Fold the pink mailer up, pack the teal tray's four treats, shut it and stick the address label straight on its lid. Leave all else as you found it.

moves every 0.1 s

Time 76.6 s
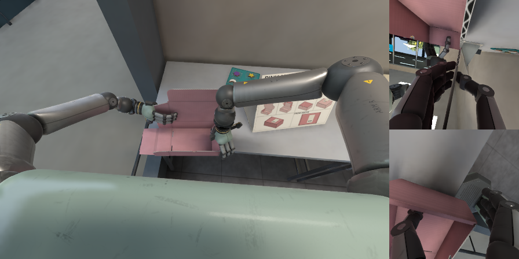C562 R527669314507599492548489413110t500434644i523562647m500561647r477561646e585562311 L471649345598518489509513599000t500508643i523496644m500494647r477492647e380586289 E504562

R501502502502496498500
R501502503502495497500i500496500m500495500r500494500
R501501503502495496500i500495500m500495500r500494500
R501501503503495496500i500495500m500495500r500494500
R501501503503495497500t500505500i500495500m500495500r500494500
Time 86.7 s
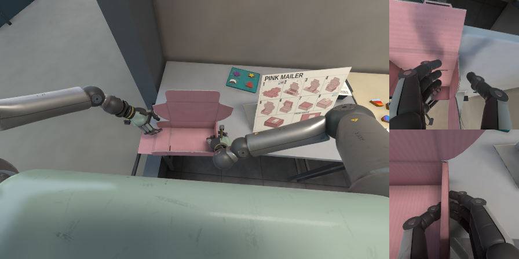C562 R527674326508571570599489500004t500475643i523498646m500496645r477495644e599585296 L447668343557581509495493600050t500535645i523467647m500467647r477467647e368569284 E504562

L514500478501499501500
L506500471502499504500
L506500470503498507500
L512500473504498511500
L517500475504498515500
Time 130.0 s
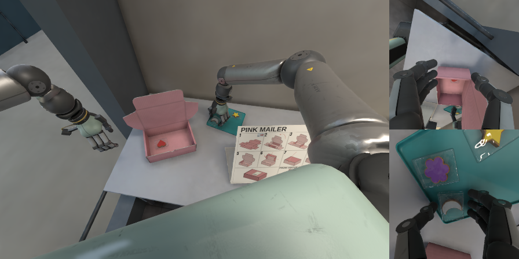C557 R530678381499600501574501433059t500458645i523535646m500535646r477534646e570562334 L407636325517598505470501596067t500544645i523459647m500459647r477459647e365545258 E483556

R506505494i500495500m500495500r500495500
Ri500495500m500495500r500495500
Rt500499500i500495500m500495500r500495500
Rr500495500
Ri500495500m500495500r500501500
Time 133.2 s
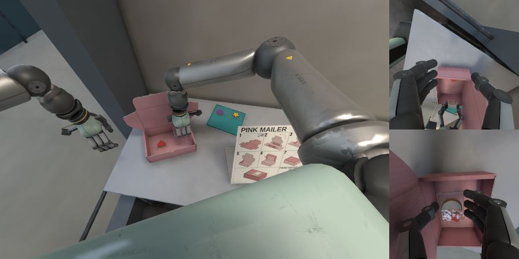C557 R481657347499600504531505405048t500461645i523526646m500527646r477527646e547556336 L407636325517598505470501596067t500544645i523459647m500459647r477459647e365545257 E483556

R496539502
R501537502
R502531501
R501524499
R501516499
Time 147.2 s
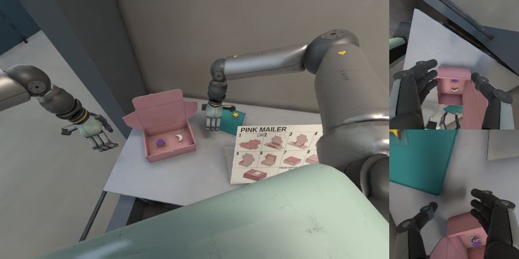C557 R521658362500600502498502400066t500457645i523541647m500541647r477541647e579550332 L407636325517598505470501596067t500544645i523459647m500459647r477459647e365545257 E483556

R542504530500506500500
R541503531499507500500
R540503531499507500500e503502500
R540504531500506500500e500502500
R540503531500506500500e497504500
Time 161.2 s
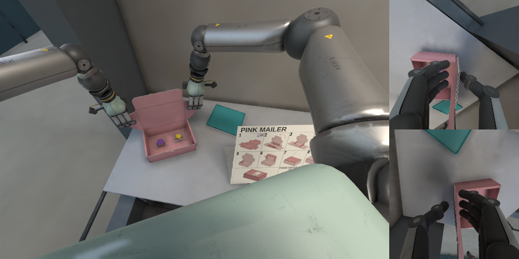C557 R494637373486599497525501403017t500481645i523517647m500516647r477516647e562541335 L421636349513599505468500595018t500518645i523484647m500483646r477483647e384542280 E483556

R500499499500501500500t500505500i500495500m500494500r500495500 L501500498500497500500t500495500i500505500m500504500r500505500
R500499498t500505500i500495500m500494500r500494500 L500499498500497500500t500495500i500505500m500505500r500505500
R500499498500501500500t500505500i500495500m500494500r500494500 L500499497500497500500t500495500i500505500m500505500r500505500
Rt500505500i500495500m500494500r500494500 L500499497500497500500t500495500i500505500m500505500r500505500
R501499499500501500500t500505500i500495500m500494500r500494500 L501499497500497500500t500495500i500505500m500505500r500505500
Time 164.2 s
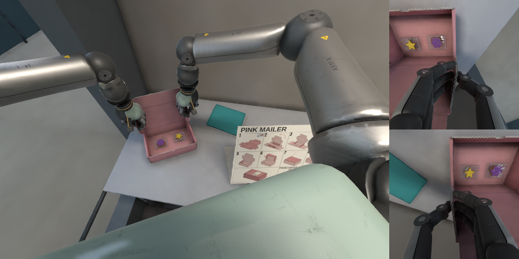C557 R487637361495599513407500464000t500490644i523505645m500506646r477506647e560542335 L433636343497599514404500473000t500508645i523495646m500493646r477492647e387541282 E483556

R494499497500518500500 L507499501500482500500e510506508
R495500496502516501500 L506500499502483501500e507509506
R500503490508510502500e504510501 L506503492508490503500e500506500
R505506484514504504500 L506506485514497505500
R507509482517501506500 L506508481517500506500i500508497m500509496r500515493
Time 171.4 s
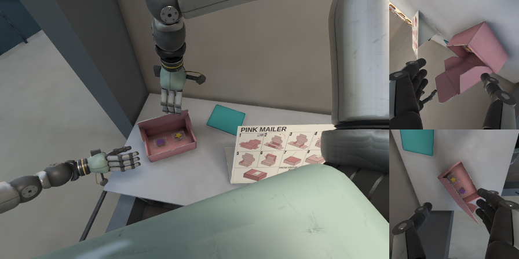C557 R479598343497599510488509401089t500446645i523553646m500553647r477553647e552506325 L431644310582530548444552564109t500564645i523438647m500438647r477437647e355565222 E483556

R476503508501483499500 L517515494512504487500
R476504508502483499500 L522513497510504489500
R476504509503483499500e471499496 L526510501507503492500
R476506509503483499500 L528506506504501495500
R476509510502484499500e473510500 L526503507
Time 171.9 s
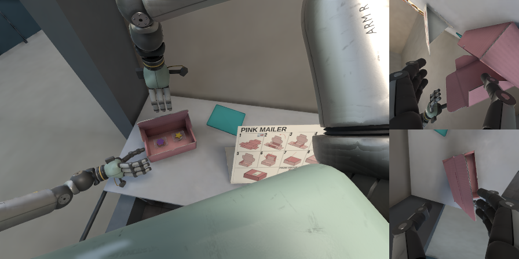C557 R465601348496599512520512403089t500446645i523553646m500553647r477553647e538506323 L443651309589507545458550576109t500564645i523438647m500438647r477437647e361581231 E483556

R480517511500487499500 L519504506
R485523512499491499500 L511508503
R491527511498495499500 L505510501
R496527509498498499500 L502509500
R499516505499500500500 L501507499
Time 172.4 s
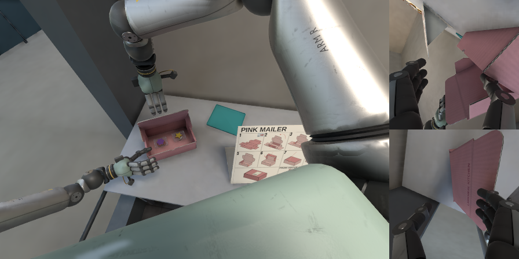C557 R457613354498600509535509407089t500446645i523553646m500553647r477553647e527515325 L448654312589506546457549576107t500562646i523438647m500438647r477437647e363585235 E483556

Lt500503499
R502500500
Lt500506498
hold
Lt500507498
R502499500 Lt500508498
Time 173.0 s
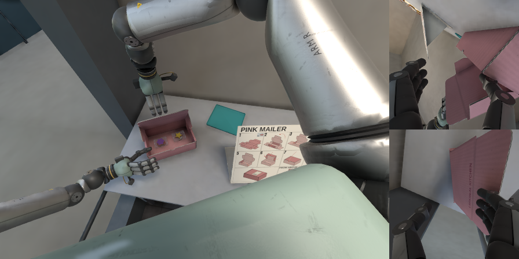C556 R457615355497600509534509407089t500446645i523553646m500553647r477553647e526517326 L448654312588506546456547577106t500561646i523438647m500438647r477437647e363585235 E483556

R503499501
Lt500509498
hold
L501505498t500510497
hold
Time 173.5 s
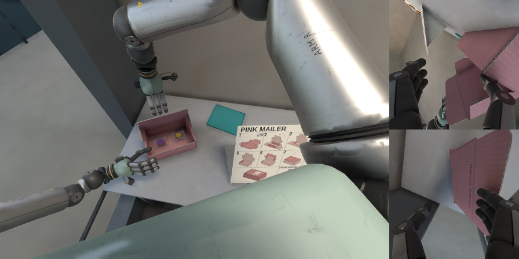C556 R457615356497600509534509407089t500446645i523553646m500553647r477553647e526517326 L448654312588506546456547577107t500563645i523438647m500438647r477437647e363585235 E483556

Lt500510497
hold
Lt500510497
R503502496499500500500
R506508487498500500500 Lt500510497
R508513480498500499500
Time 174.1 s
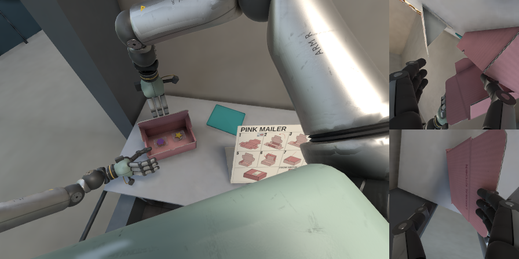C556 R458617353497600507534508406089t500446645i523553646m500553647r477553647e528517327 L448654312588506546457547577108t500563645i523438647m500438647r477437647e363585236 E483556

R509514478498500499500 Lt500511497
R509515479497500499500
R509517481496500499500
R508519482496500499500
R507520483497500499500r500501500
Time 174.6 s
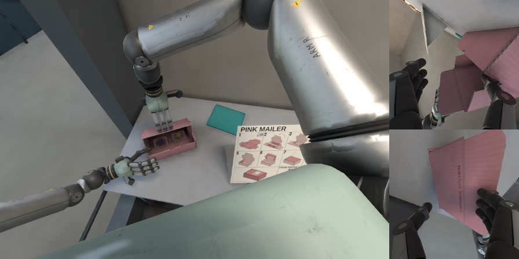C556 R463626341500600501534501406089t500446645i523553646m500552647r477552647e530521329 L448654312589506546457547577109t500565645i523438647m500438647r477437647e363585236 E483556

R506523485498500499500 Lt500510496
R505524489m500501499
R503526494499500500500
R502529500498500499500m500502500e491517502
R499529506496500498500m500501500r500501500 Lt500509497
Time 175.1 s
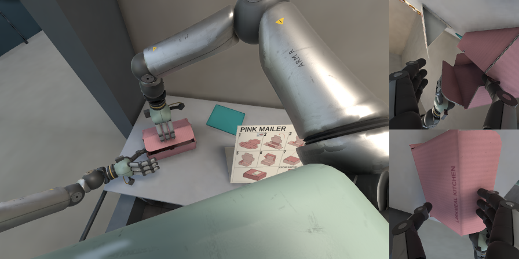C556 R464639338501600497534496406090t500446645i523553646m500554646r477553646e528529331 L448654312589507546457547577110t500566644i523438647m500438647r477437647e363585236 E483556

R497527511492500497500
R496524514490500496500m500499500
R496521515488500496500
R496515513490500497500m500497501 Lt500508498
Ri500497501r500497501
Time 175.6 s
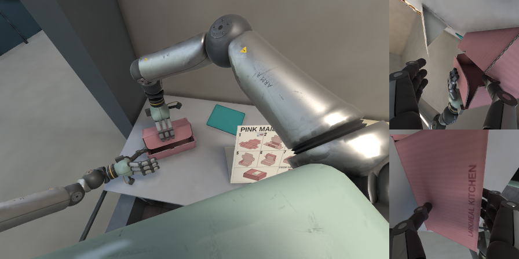C556 R462649343508597477533476409092t500446645i523556646m500556646r477556646e516541329 L448654312589506546457547577111t500566644i523438647m500438647r477437647e363585236 E483556

Ri500496501m500495501r500496501
Ri500495501r500495501 Lt500507498
Ri500495501m500494501r500495501
Ri500495501r500495501 Lt500506498
Ri500495501m500494501r500494501 Lt500505498
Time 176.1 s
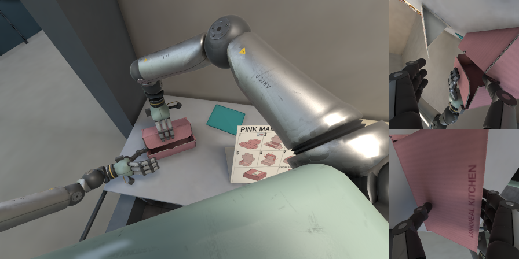C556 R462649343509597477533476409091t500446645i523554647m500554646r477555647e515541328 L448654312589506546457547577111t500567644i523438647m500438647r477437647e363585236 E483556

Ri500495501
hold
Rr500495500 Lt500505499
hold
R500502503501499500500
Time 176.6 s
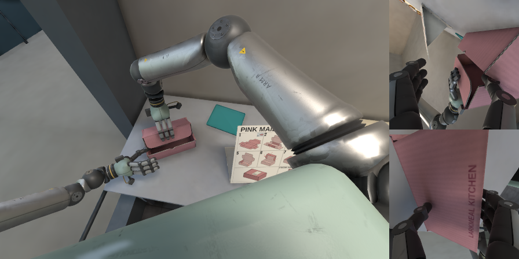C556 R462649343509597477533476409090t500445645i523553647m500553647r477553647e515541328 L448654312589506546457547577111t500566645i523438647m500438647r477437647e363585236 E483556

R499503505500498500500
R499503506i500497500 Lt500504499
R499502504500499500500
R500501503
hold
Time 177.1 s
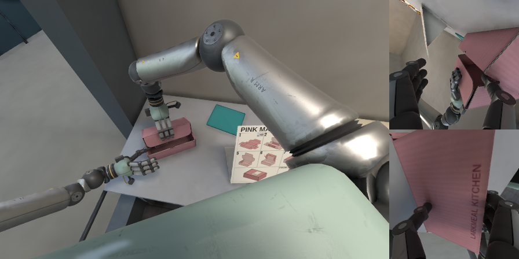C556 R461650344510597476535474410090t500445645i523552647m500553647r477553646e512543327 L448654312589506546457546577110t500566645i523438647m500438647r477437647e363585236 E483556

hold
hold
R501502502499500500500
R501502502498500499500i500498500 Lt500504498
R501502502498500499500m500497500
Rt500500501r500497501 Lt500503498
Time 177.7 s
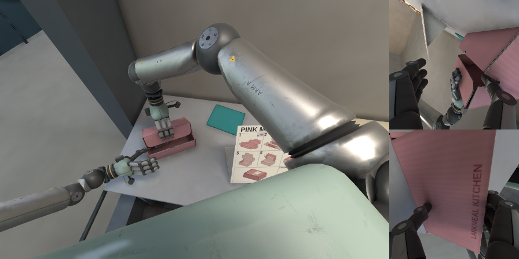C556 R461650344511596473535471411090t500445644i523553647m500553647r477553646e510544326 L448654313589506546457547577110t500565645i523438647m500438647r477437647e363585236 E483556

R501502501
Lt500504499
Rt500502500i500499500m500499500r500498500 L499505497
Rt500507500i500496500m500496500r500496500 L494501497496498499500
Rt500516500i500492500m500492500r500492500 L488497496496497499500
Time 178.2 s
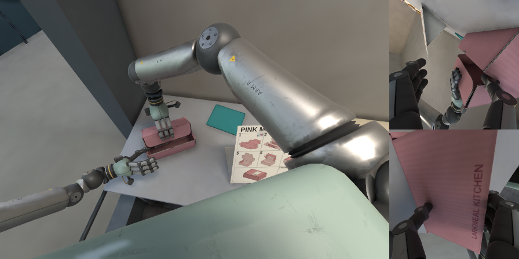C556 R461650344511596474535472411088t500447645i523553647m500553647r477553647e510544326 L446653312588507547456548576110t500565645i523438647m500438647r477437647e363585235 E483556

Rt500523499i500487500m500487500r500487500 L479495493t500504499e493490489
R502502499501500500500t500521499r500489500 L474491491e492487488
R504506495505500502500t500516499i500491500m500491500 L481475497t500501500e490480488
R505511492510500504500t500509500i500495501m500495501r500495501 L494461506t500498501
R506514492512500505500t500504500i500498500m500498500r500498500 L506462513t500497501
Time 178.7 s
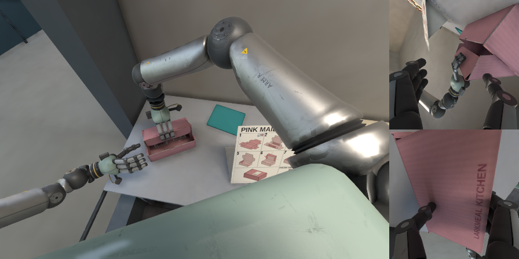C556 R462652343507598483536481408076t500454645i523547646m500547646r477548646e517542329 L438644311587507548455549574112t500568644i523438647m500438647r477437647e359576229 E483556

R505515494513500505500t500502500i500499500m500499500r500499500 L515472516
R504515495513500505500t500501500i500499500m500499500r500500501 L525488517
R503514495512500505500t500499500i500500501m500499500 L530501516
R503510497507500503500t500498500m500499500r500499500 L522505510t500499500
R502505500502500501500i500499500m500499500r500499499
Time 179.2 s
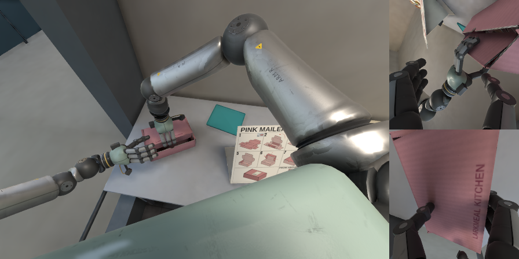C557 R462658341498600505536506407081t500451644i523550647m500550646r477550647e525542332 L449638319588507548456550574110t500566645i523438647m500438647r477437647e360576234 E483556

Rt500499501i500499500
Rm500499500r500499500
Rr500499500
Ri500499500
Rt500502500m500499500r500499500
hold
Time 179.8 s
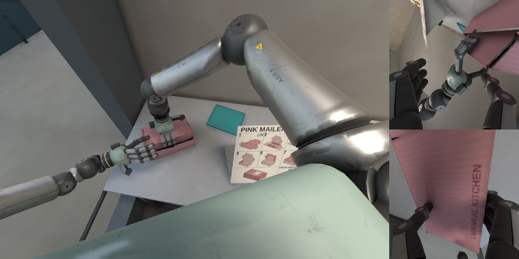C556 R462658341497600506536506407086t500448645i523551647m500551646r477551646e525542332 L449638319587507548455550574109t500565645i523438647m500438647r477437647e360577235 E483556

L501500500
hold
L502500500
L502500501
hold
L501500500
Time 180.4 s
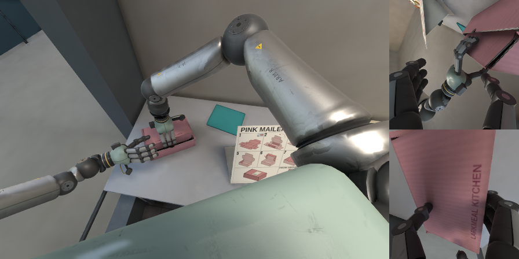C556 R462658341497600506536506407087t500447644i523551647m500552646r477552646e525542332 L449638319587507548455550574109t500565645i523438647m500438647r477437647e360577235 E483556

hold
hold
R501499500500500500500
hold
R501500500
hold
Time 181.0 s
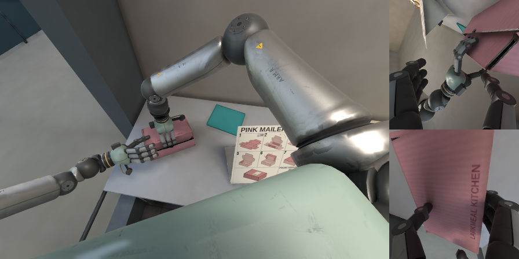C557 R462658341497600506536507407087t500447644i523551647m500552646r477552646e526542332 L449638319588507548455550574109t500565645i523438647m500438647r477437647e360577235 E483556

R501499499500500500500
hold
hold
hold
R501499499
hold
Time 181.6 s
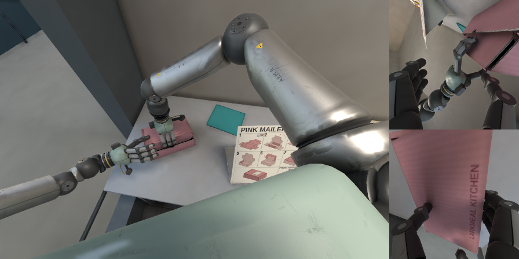C557 R462657340497600506536507407088t500446644i523551647m500552646r477552646e526542332 L449638319588507548455550574109t500565645i523438647m500438647r477437647e360577235 E483556

hold
hold
Rt500503501 L502509499
R502500499t500500501i500501500m500501501r500501501 L503517499
R504500496499500500500t500495501i500506500m500506501r500506501 L504517497
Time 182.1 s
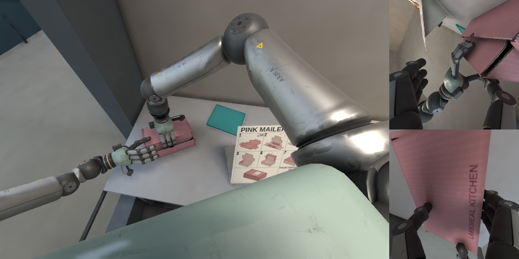C557 R462657340497600506536507407089t500446645i523552647m500552646r477552646e526541332 L449642319588507548455550574109t500565645i523438647m500438647r477437647e361579236 E483556

R506499491498500499500t500491500i500510500m500510500r500509500 L503513496
R508495484t500492500i500509500m500509500r500509500 L503516494
R509492480500500500500t500493500 L503518494
R507492484r500503500 L503516495
R504492491 L502513497
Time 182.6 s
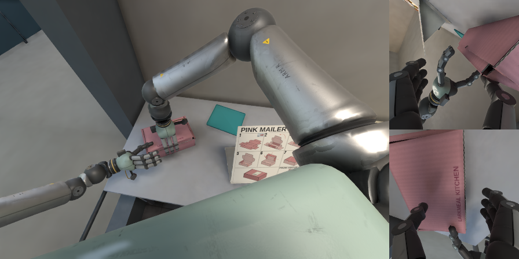C557 R466655333498600505536505407109t500436645i523562647m500563647r477563647e528540332 L450651317588507548455549575109t500564645i523438647m500438647r477437647e364584237 E483556

R503493496 L502511498t500501500
R502493497 L502510499
L501506499
hold
Lt500503499
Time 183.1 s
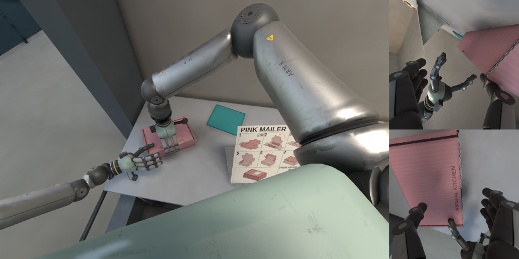C556 R466653332498600505536505407110t500435645i523562647m500563647r477563647e529538333 L450654317587507548455548575107t500563646i523438647m500438647r477437647e365587238 E483556

Lt500504499
R502497500t500503500i500499500m500499500r500499500 L501501498
R506485502500501501500t500507500i500495500m500496500r500496500 L501493498
R510473505500503501500t500510500i500492500m500492500r500492500 L500483498t500505498
R514471512501508504500t500511500i500490500m500490500r500490500 L493475498498499503500t500502499
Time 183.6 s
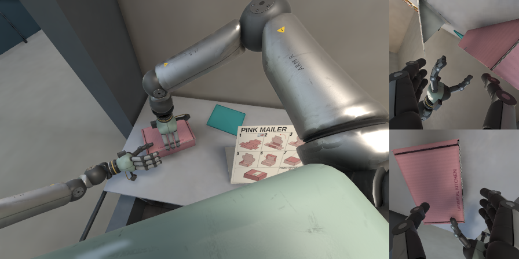C557 R469645333497600505533506406098t500442645i523557647m500558647r477558647e533534333 L450650316587508548455549574111t500566645i523438647m500438647r477437647e364584236 E483556

R516475518502513506500i500489500m500489500r500489500 L485474497497499508500t500499500e484466490
R516480522502515507500t500506500i500489500m500489500r500489500 L477482496495500512500
R515484523502516508500t500505500i500489500m500489500r500489500e532495502 L471491496494501514500
R514486523502516508500t500506500i500489500m500489500r500489500e531496501 L469496495494501515500
R514486523503516508500t500507500i500495500m500495500r500495500e530498500 L469495495494500515500
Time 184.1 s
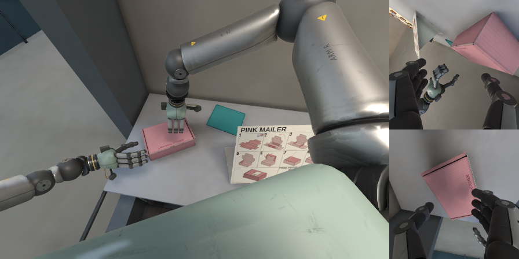C557 R476636346485598511503512401074t500450645i523541647m500542647r477542647e551530334 L435644314582533547443544569110t500565645i523438647m500438647r477437647e356566228 E483556

R514486521502516508500t500508500i500496500m500495500r500495500e528500499 L470495494493500515500
R515486521502516508500t500509500i500498500e527500498 L470495494493500515500
R515486522502516508500t500502500i500496500m500496500r500496500 L470496495494500516500
R515486523503517508500i500499500m500499500r500499500 L470496496494501516500
R515486523503517507500t500501500m500499500 L470496496493501516500
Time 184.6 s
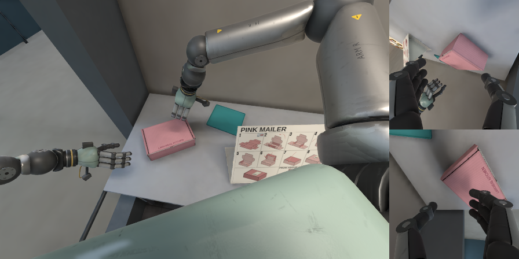C557 R483628359476595522471514405064t500456645i523538647m500538647r477538647e567530333 L418643312569560541432534564110t500565645i523438647m500438647r477437647e353555220 E483556

R514486522502516507500t500503500i500499500m500498500r500498500 L470496495493500516500
R514486522502516508500t500512499i500494499m500494499r500494499 L470496495494500516500
R514486522503516508500t500502500i500500499m500500499r500500499 L470496495494500516500
R515486522503516508500t500501500i500501500m500502500r500502500 L470496495493500515500
R514486522502516508500 L470496496493500515500
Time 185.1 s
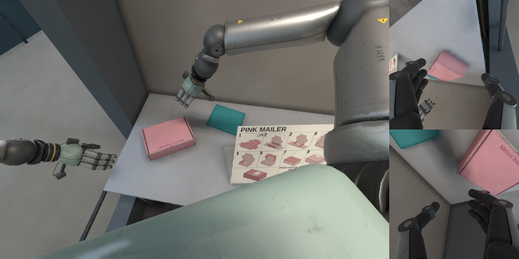C557 R490621372471590533442512419058t500461645i523537646m500537646r477537646e578531330 L400641309548581533423521561110t500565645i523438647m500438647r477437647e353550217 E483556

R514486522502517508500e514499495 L470496496494500516500
R514486522502516508500i500501500 L471497496494500516500e501486512
R514485521503516507500 L471497495493500516500e501487514
R514486521503516507500 L470496495493500516500e502489515
R514486522502516508500 L470497495493500516500
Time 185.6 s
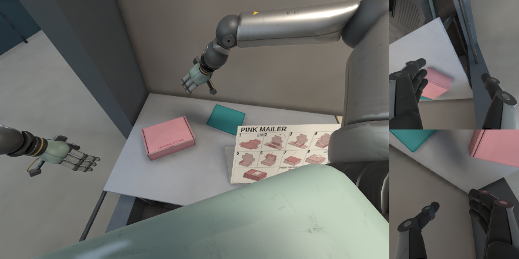C557 R497613384471584546419504441060t500461645i523538647m500538647r477538647e585530328 L383640306522595522420505559110t500565645i523438647m500438647r477437647e353544221 E483556

R513485522502516508500 L471497496494500515500
R514486522503517508500 L470497495494500516500e503497517
R513486522503516508500 L470497495494500516500
R513486522502516507500 L471497495493500516500
R512487520502515507500 L473497496494500515500
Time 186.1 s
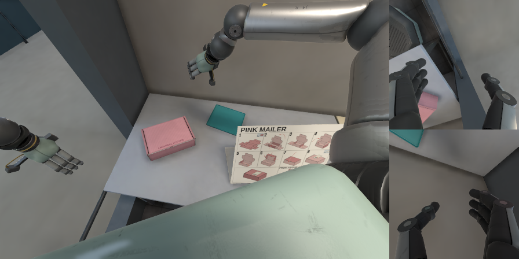C557 R503606397475578557405493468060t500461645i523538647m500538647r477538647e588531327 L366639304494599510420489560110t500565645i523438647m500438647r477437647e354541228 E483556

R508492512502510504500 L484498497496500509500
L494499498
hold
R500498498
hold
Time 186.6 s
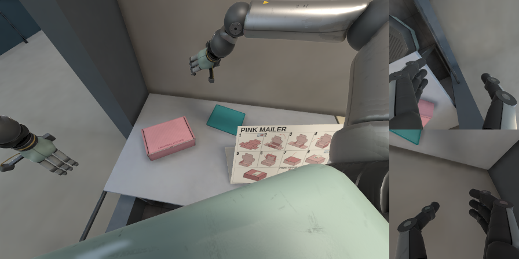C557 R505605399477577560404492474060t500461645i523538647m500538647r477538647e588531326 L362639303489599508421487560110t500565645i523438647m500438647r477437647e355540231 E483556

hold
hold
R500500498 L502499499
hold
hold
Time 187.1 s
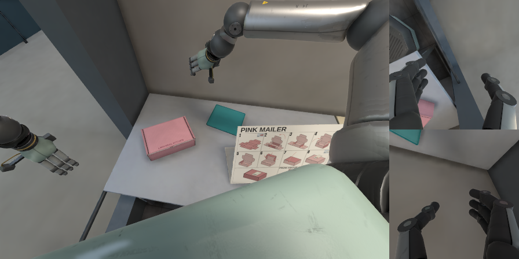C557 R504605399477577560404492474060t500461645i523538647m500538647r477538647e588531327 L363639303489599508421487560110t500565645i523438647m500438647r477437647e355540231 E483556

hold
B500500497
B499499487
R502499499500500501500 B497498473
B495498459
R504499499 B494497447
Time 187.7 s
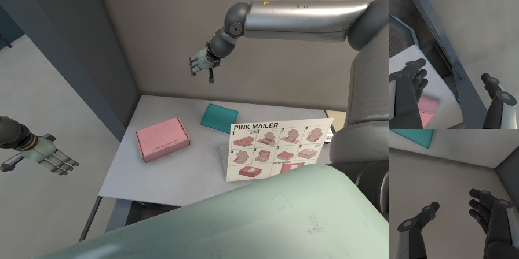C557 R505605399477577560404491474060t500461645i523538647m500538647r477538647e589531326 L363639303490599508421487560110t500565645i523438647m500438647r477437647e356540231 E483556

B493497438
B493496431
B492496426
B492496426
B492497429
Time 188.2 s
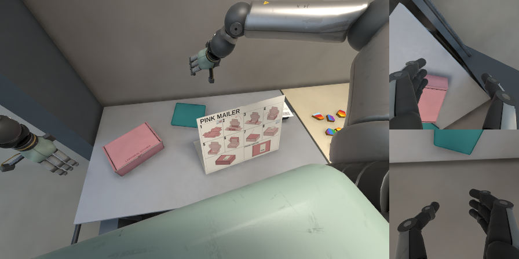C557 R504605399477577560404491474060t500461645i523538647m500538647r477538647e589531326 L363639303489599508421487560110t500565645i523438647m500438647r477437647e355540231 E483556

B493497436
B494497443
B495498453
B496498466
B498499481
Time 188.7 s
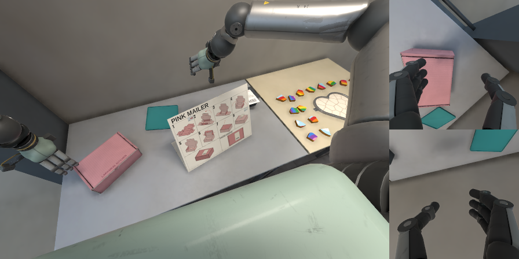C557 R504605399476577560404491474060t500461645i523538647m500538647r477538647e589531325 L363639303489599508421487560110t500565645i523438647m500438647r477437647e355540232 E483556

hold
hold
hold
hold
hold
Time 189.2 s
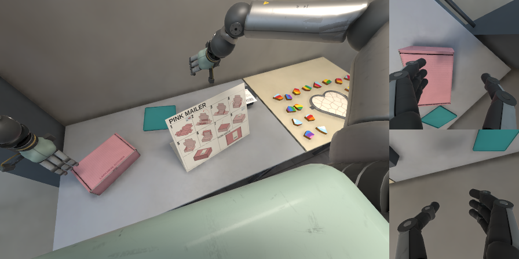C557 R504605399477577560404491474060t500461645i523538647m500538647r477538647e589531326 L363639303489599508421487560110t500565645i523438647m500438647r477437647e355540231 E483556

hold
R521502501501504506500t500503500i500497500m500497500r500497500
R541505502503509513500t500506500i500494500m500494500r500494500
R551507502503511516500t500510500i500491500m500490500r500490500
R551507503503510516500t500512500i500489500m500489500r500489500
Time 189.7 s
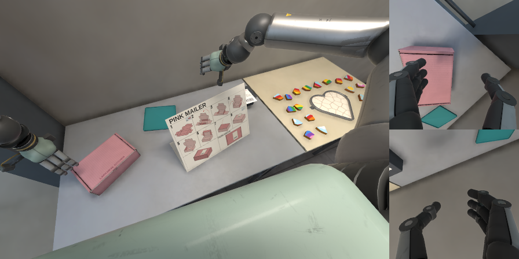C557 R518606400472571564404477484051t500465645i523533647m500533647r477533647e604538319 L363639303489599508421487560110t500565645i523438647m500438647r477437647e355540231 E483556

R550507503503510515500t500512500i500488500m500488500r500488500e541518467
R547507503503510515500t500504499i500498499m500498499r500498499
R546506503504510515500t500510497i500495499m500494499r500494499
R547507503504511515500t500502500i500498500m500498500r500498500
R547506503503511515500t500502500i500499500m500499500r500499500
